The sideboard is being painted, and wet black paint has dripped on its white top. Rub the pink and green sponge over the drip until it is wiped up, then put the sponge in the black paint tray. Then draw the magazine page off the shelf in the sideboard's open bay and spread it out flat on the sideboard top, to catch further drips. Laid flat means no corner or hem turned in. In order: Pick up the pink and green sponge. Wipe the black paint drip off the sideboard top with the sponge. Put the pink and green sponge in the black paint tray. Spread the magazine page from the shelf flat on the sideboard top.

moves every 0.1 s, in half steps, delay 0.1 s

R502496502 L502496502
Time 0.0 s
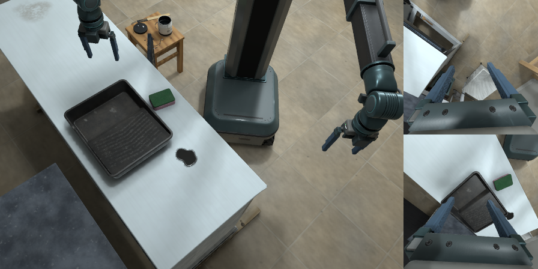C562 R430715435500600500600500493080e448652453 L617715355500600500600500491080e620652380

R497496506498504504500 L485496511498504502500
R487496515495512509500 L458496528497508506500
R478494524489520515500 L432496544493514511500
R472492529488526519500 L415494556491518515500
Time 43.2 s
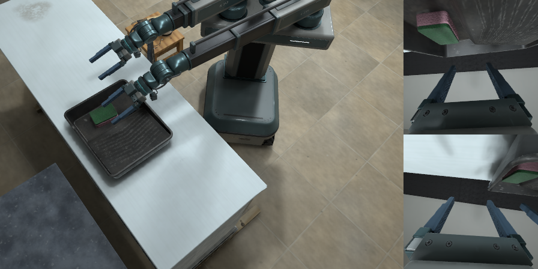C562 R413749448420537453553506415080e481726495 L431752401423541451553500415074e499726447

R571486443511490513500 L598496433500494500500
R573492445515490511500 L599496437500494500500
R574496447515490511500 L601496441500494500500
R576496447517488511500 L603496441500494500500
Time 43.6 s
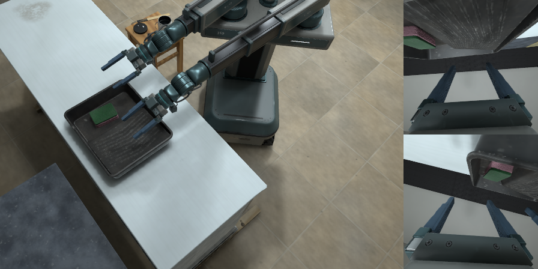C562 R428747436420534451557518420080e493726488 L452752387425541448557500418074e516726437

R576496449519488510500 L605496444500492500500
R578496451519488512500 L606498448500492500500
R580496453521488512500 L608500454500494500500
R582498456521486514500 L611502456502494498500
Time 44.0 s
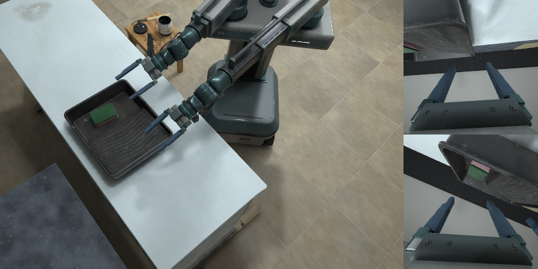C562 R444747426421534449561534428080e505726480 L474752375428541445561500421074e534726429

R581500461523486514500 L613506462502494496500
R581502465525486512500 L614510470503494494500
R581504467525486512500 L616514474505492493500
R582506471525486512500 L617518479507492491500
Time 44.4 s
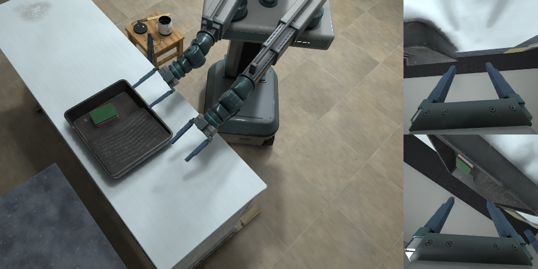C562 R461748418423535447563551442080e517726475 L497754368431544443564500423074e553726424

R580508475525486510500 L617520483509494491500
R580510477525486510500 L617522487509494491500
R579510481525486510500 L618522491509492489500
R579510485525486510500 L616524498509492489500
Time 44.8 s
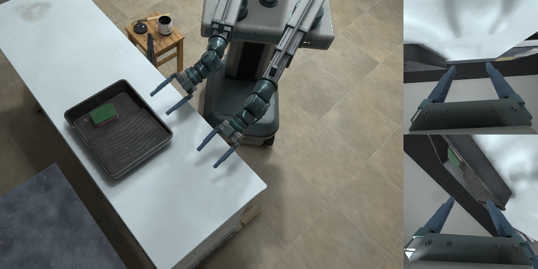C562 R478750412425539447563566459080e529726471 L522759364437552443568501426074e571726422

R579512489525484508500 L617524502509494489500
R580514491527484508500 L617524506509494489500
R580514493527484508500 L617522510511492489500
R582514495525484508500 L618522514511492489500
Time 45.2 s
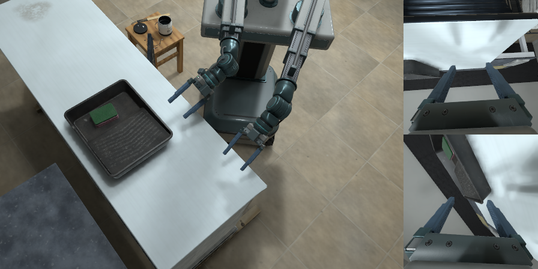C562 R494753410428544446561576479080e540726469 L546764365444561444571500430074e588726423

R584514498525484508500 L616522520511494489500
R585516502525484506500 L617522524511494489500
R587516506525484506500 L617522528511492489500
R589516510525484506476 L613522530511492489500
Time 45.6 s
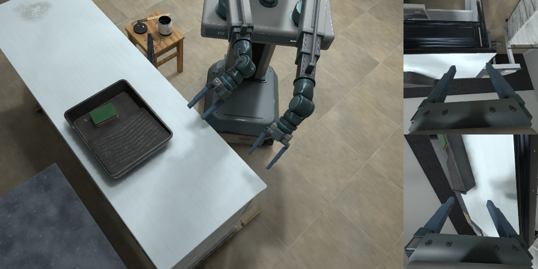C562 R512757410431549447558581501080e551726468 L571769369451569446574501433074e605726426

R591516512525482506500 L612520536511492489500
R590516514525482506500 L612520540511494489500
R588514520523482506500 L610520544513494489500
R586512522523482508500 L606518545513492491500
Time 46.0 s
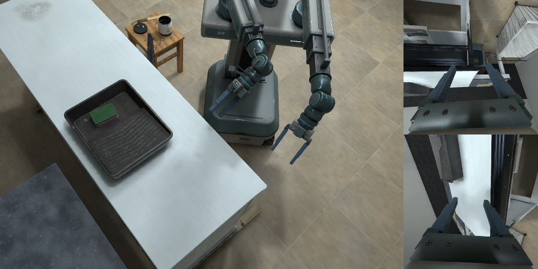C562 R533761413436556448551582525056e567726470 L597774377460577451578500437074e625726433

R572510522519484506500 L590514542511494491500
R556506517514488505500 L571512534507496491500
R531504509 L540506519
R510502503502498500500 L513502507502498498500
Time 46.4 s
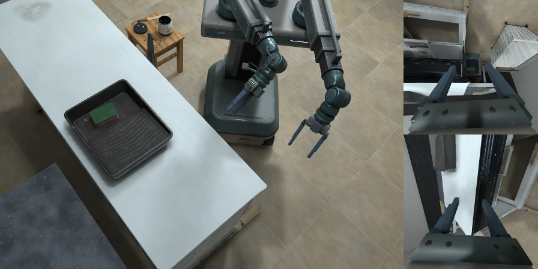C562 R545762417438558448545581537056e574726473 L612777384465582454580500440074e633726438

hold
hold
hold
hold
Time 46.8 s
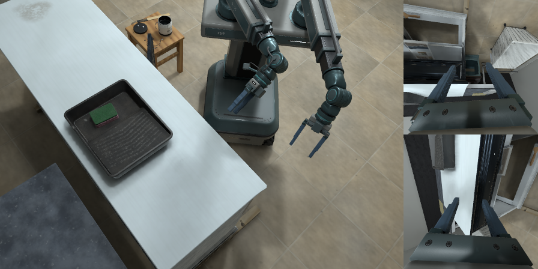C562 R545763416438559448545581538056e575726473 L612777384466582454580500440074e634726438

R498496502
L498496502
R498498502
R498498502 L500496502
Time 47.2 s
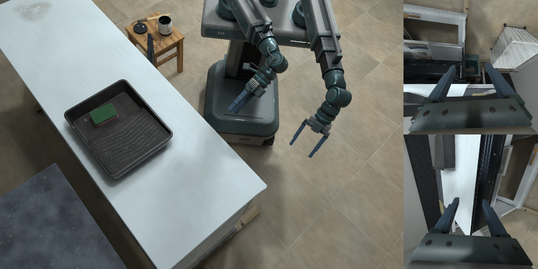C562 R545763417438559448545581537056e575726473 L612777384466582454580500440074e634726438

hold
hold
L500498502500500500500
R500504502 L500502502
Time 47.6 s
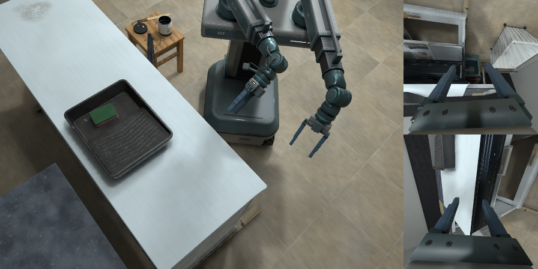C562 R545763417438559448545581538056e575726473 L612777384466582454580500440074e634726438

R500510502e500512500 L500508502e500512500
R500518502e500520500 L500518502e500520500
R500524500e500528500 L498524502e500528500
R500532500e500534500 L498532500e500534500
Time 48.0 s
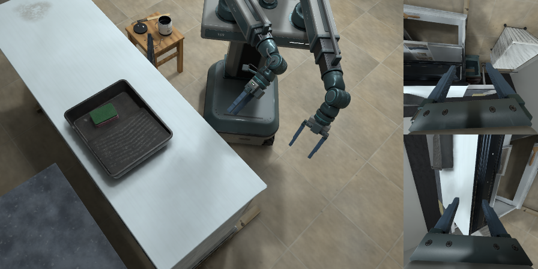C562 R545766417438559448545581538056e575728473 L612780384466582454580500440074e634728438

R498538502e500540500 L500536500e500540500
R498544502e498542500 L500542502e500542498
R500548502e498544498 L500548502e498544498
R500554502e498546496 L500554502e497546494
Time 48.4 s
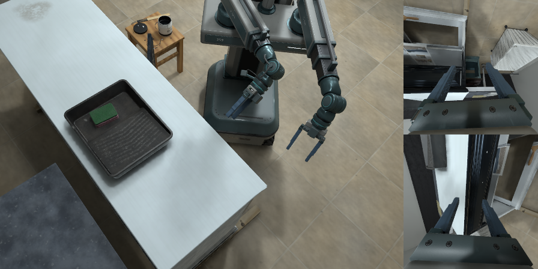C562 R545776417438559448546581538056e575739473 L612790384466582454580500440074e634739438

R500556502e498546498 L500556500e497546494
R500552502e498546498 L500552502e498546496
R500550502e498546498 L498552502e500546498
R500548502e500546500 L500550502e500546500
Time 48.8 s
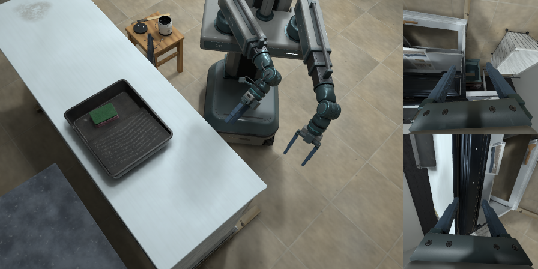C562 R545787417439560449546580539056e574749472 L612801384467583455580500440074e633749437

R498550500e498546498 L500552502e500546498
R500550500e498546498 L500550502e500546500
R500550502e500546500 L498550502e500546498
R500548502e500546500 L500550500e500546498
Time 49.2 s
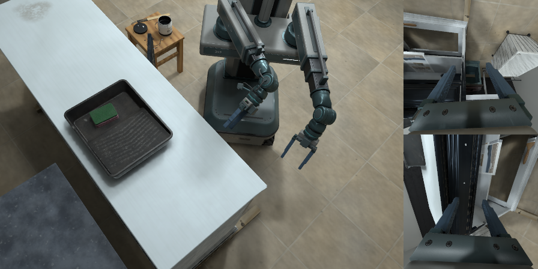C562 R545797417439560449546580539056e574759472 L612811384467583455580500440074e633759438

R498550502e498546500 L500550500e500546498
R500550502e500546500 L500552502e500546498
R500550502e500546500 L500552502e500546498
R500548500e500546500 L500550502e500546500
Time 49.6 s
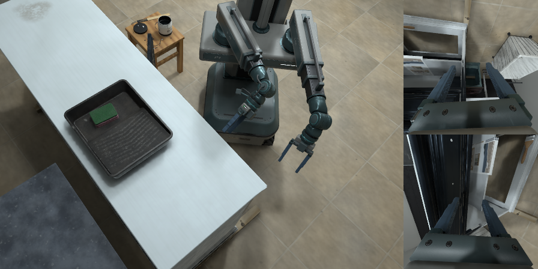C562 R545805417439560449546580539056e574766472 L612820384467583455580500440074e633766437

R500548500e500546500 L500550500e500546500
R500550502e500546500 L500550500e500546498
R500550502e498546500 L500552500e500546498
R500550502e498546500 L500552502e500546498
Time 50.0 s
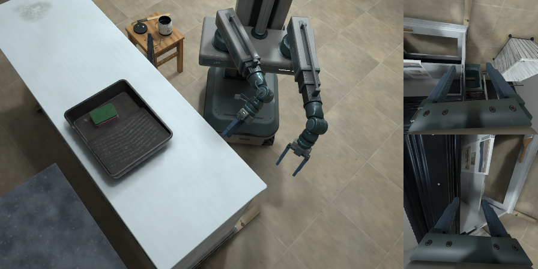C562 R545817417439560449546580539056e574779472 L612831384467583455580500440074e633779437

R500552500e498546498 L498552502e498546500
R500548502e500546500 L498548502e500546502
R498546502e500546500 L500548502e500546500
R500550502e498546500 L500552502e500546498
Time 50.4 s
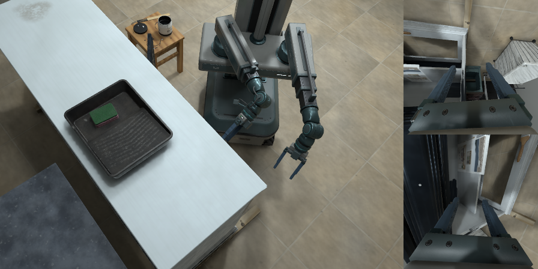C562 R545825417439560449546580538056e574786472 L612840384467583455580500440074e633786437

R500552500e498546498 L500552500e500546496
R500550500e500546498 L500550500e500546498
R500550502e500546500 L500550502e500546498
R500550502e500546500 L500552502e500546498
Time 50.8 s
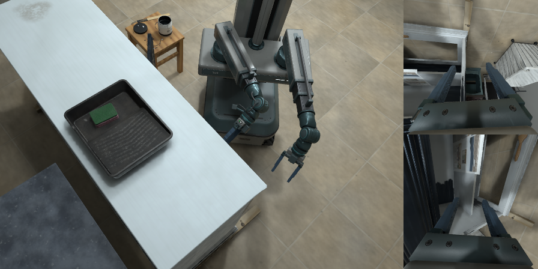C562 R545835417439560449546580539056e574796472 L612850384467583455580500440074e633796437

R500550502e498546500 L500552500e500546498
R500548500e500546500 L500550500e500546498
R500548500e500546500 L500550502e500546500
R500548500e500546500 L500550502e500546500
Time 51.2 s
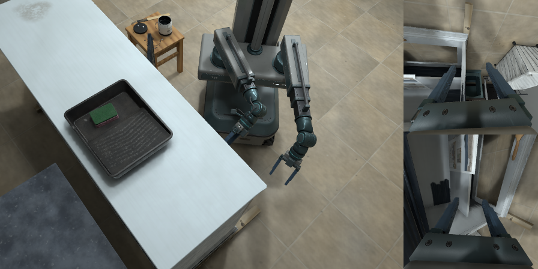C562 R545847417439560449546580538056e574809472 L612861384467583455580500440074e633809438

R498550502e498546500 L500552500e500546498
R500550502e498546500 L500550500e500546498
R500546502e500546500 L500546500e500546502
R500540500e502546502 L500540502e503546506
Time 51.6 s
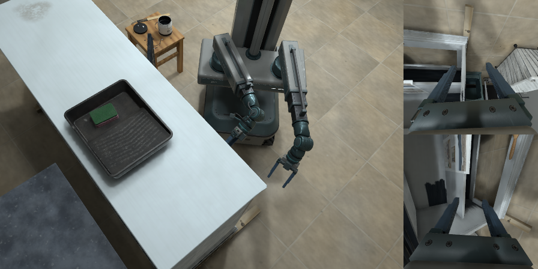C562 R545856417439560449546580538056e574819473 L612871384467583455580500440074e633819438

R500532500e502540502 L500534502e503540506
R500524500e500528502 L500524500e502528502
R500514502e500518500 L500514500e500518500
R500508502e500510500 L500506500e500510500
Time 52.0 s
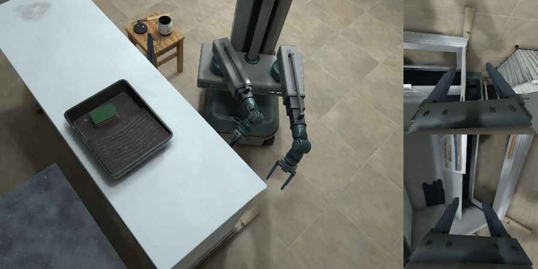C562 R545862417438559448545581538056e575824473 L612877384466582454580500440074e634824438

hold
hold
hold
R500502500 L500502502
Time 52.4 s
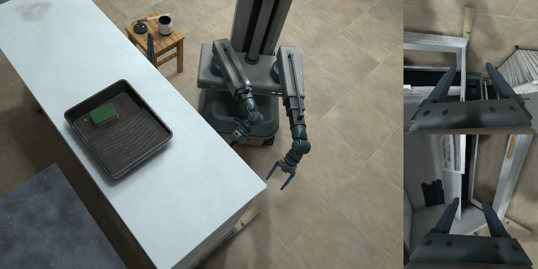C562 R545863417438559448545581538056e575826473 L612877384466582454580500440074e634826438

R500516500e500518500 L500514502e500518500
R500532500e500534500 L500532500e500534500
R498546502e498544500 L500546500e498544496
R498556502e496546498 L500556500e495546494
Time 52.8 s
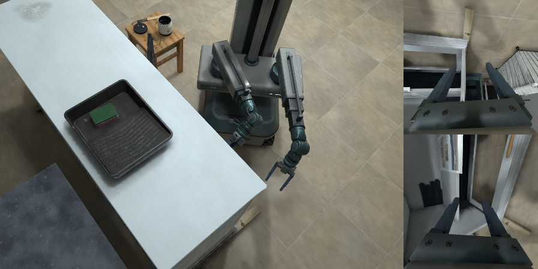C562 R545867417438559448545581538056e575829473 L612882384466582454580500440074e634829438

R500556500e496546496 L498556502e495546494
R500552500e500546498 L498552502e498546496
R500550502e500546500 L500552502e500546498
R500548502e500546500 L500550500e500546498
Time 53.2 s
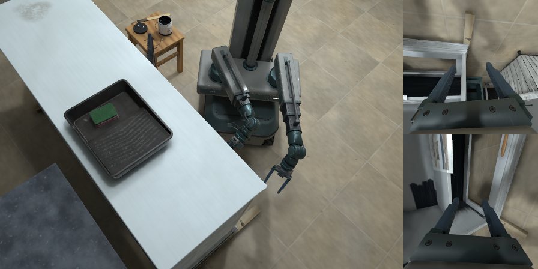C562 R545879417439560449546580539056e574839472 L612893385467583455580500440074e633839438

R500548500e500546500 L500550500e500546498
R500544500e500546500 L500544500e502546502
R500532500e502540502 L500532500e505540506
hold
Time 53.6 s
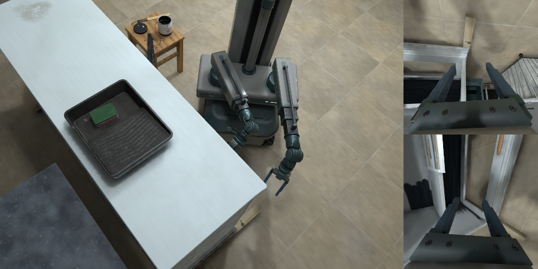C562 R545888417438560448546580538056e574849472 L612902384466582455580500440074e633849438

hold
hold
hold
hold
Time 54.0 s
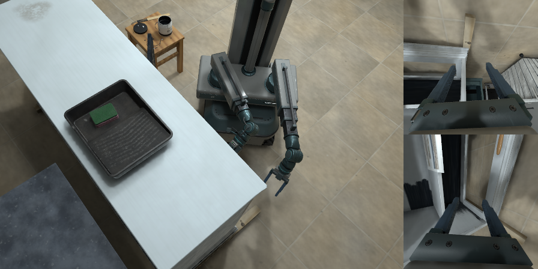C562 R545889417438559448545581538056e575852473 L612903384466582454580500440074e634852438

R471492493498500502500
R442486483497500506500
R418482477495500507500
R404482477495500507500
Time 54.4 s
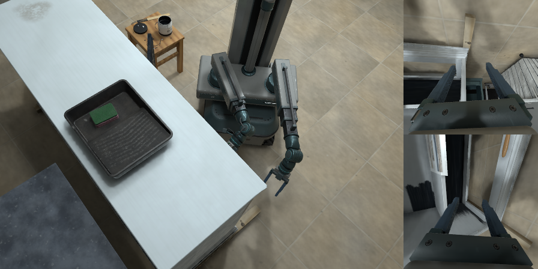C562 R535887413436556447543583536056e568852471 L612903384466582454580500440074e634852438

R394486481496500504500
R394492485
R393494494498498502500
R394496500
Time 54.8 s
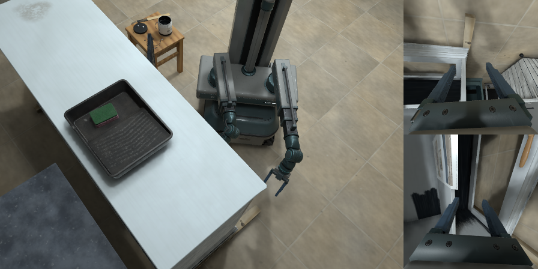C562 R516886410436554446541584535056e556852469 L612903384466582454580500440074e634852438

R394496507
R397496511
R411496514
R433496514
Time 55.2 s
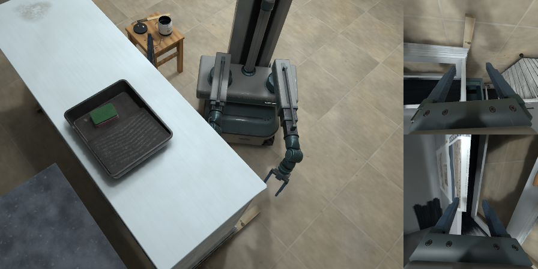C562 R493886411436554445541584535056e539852470 L612903384466582454580500440074e634852438

R463496509
R486498505
hold
hold
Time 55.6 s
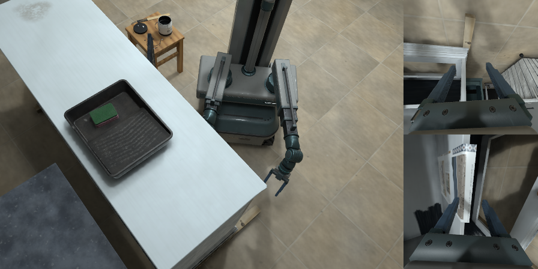C562 R487886412436554445541584535056e531852471 L612903384466582454580500440074e634852438

R491496491
R478496482
R467496473
R463494471498502502500
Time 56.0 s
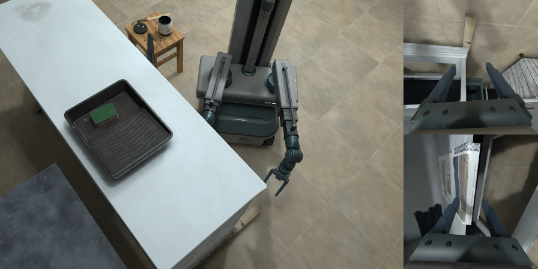C562 R484885410436553445541585535056e530852469 L612903384466582454580500440074e634852438

R472486474494502505500
R483474485491500509500
R494464497489500515500
R502458504487500517500
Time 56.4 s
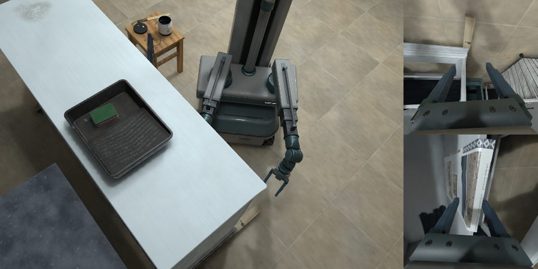C562 R478882405433548443537588531056e526852465 L612903384466582454580500440074e634852438

R504456504485500517500
R502456502485500515500
R498458496487500515500
R491460493489500515460
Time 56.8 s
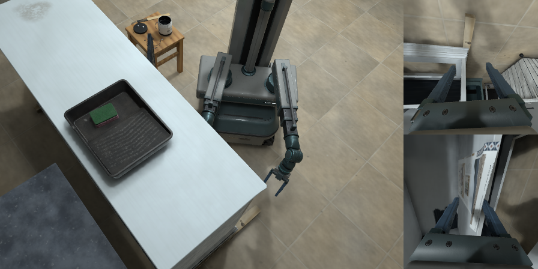C562 R479874406428535440527594522056e529852468 L612903384466582454580500440074e634852438

R485470489491500511460
R485482489495500507460
R491492493498500502500
R498500500500500500460
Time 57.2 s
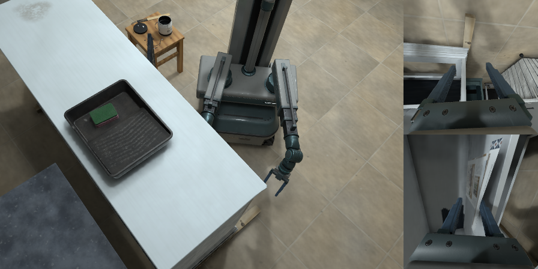C562 R476869403426527438521596518033e528852467 L612903384466582454580500440074e634852438

R502506504502500498500
R502508504502500496500
R502506502502500496500
R502504502502500498500
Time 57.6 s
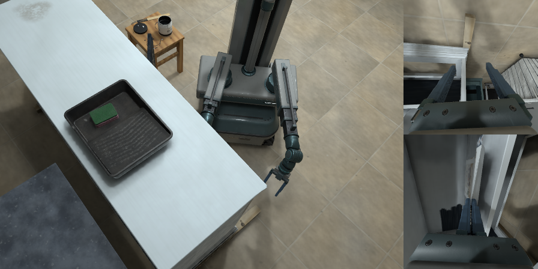C562 R477871404427530439523595519001e528852467 L612903384466582454580500440074e634852438

R502502502
hold
R500498502500500500500
R500498500
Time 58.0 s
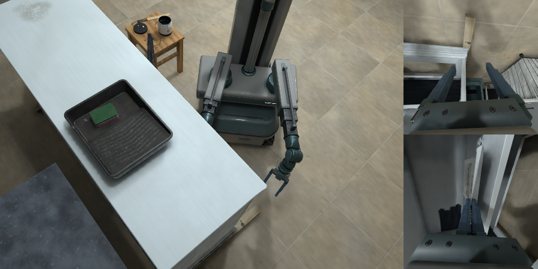C562 R477871404427531439524595520001e528852467 L612903384466582454580500440074e634852438

hold
hold
hold
hold
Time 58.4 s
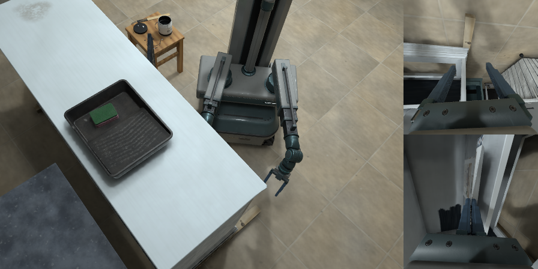C562 R477871404427531439524595520001e528852466 L612903384466582454580500440074e634852438

hold
R526486500496500504500
R552472501493500511500
R572454502487500515500
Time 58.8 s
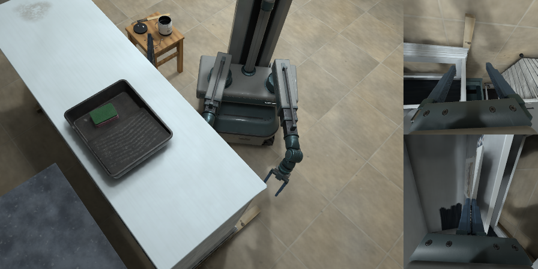C562 R480870403427528438522596518001e529852467 L612903384466582454580500440074e634852438

R580442499482500520500
R584430496480500524500
R580424495478500526500
R578420499476500528500
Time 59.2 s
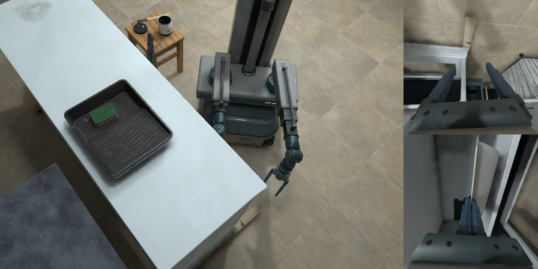C562 R497858403424510436507600506001e543852468 L612903384466582454580500440074e634852438

R577416503476500528500
R577416509477500530500
R575416513477500530500
R576418519476498528500
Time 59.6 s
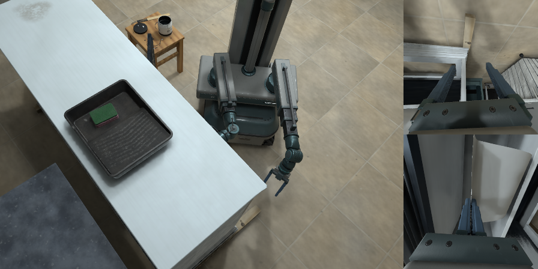C562 R515840405425481437485598488001e558852469 L612903384466582454580500440074e634852438

R576420523476498528500
R579422527476500528500
R579424531476500528500
R579426535476500528500
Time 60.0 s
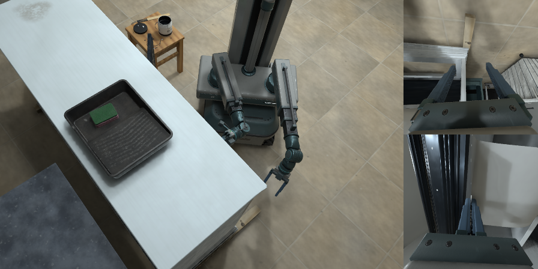C562 R530827410430459441469591474001e566852471 L612903384466582454580500440074e634852438

R580430537476500528500
R569440532480500526500
R552454525484500520500
R529472515491500511500
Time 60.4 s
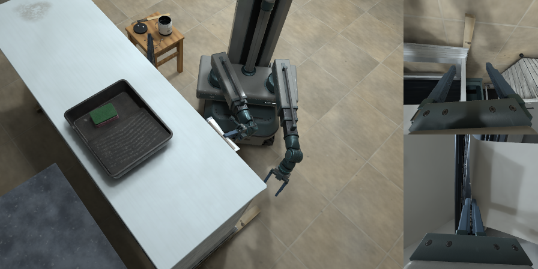C562 R546813417440438450452578460001e575852473 L612903384466582454580500440074e634852438

hold
hold
hold
R500498500500500500500
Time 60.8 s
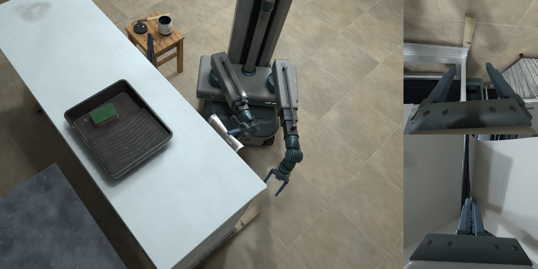C562 R547812418441436451451577459001e575852473 L612903384466582454580500440074e634852438

hold
hold
hold
hold
